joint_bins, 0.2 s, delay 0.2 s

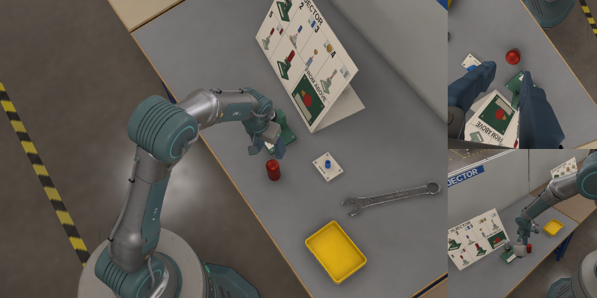R joints -34 32 113 0 34 -10, 443 281 166, 0 1 -100, -69 72 0, 49. Torso joints 254. Base. Camera 347 -415 1680, -1 43 -90, 94 -31 -16

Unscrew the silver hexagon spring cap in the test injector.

123 136 100 129 148 217 124 128 128 128 128
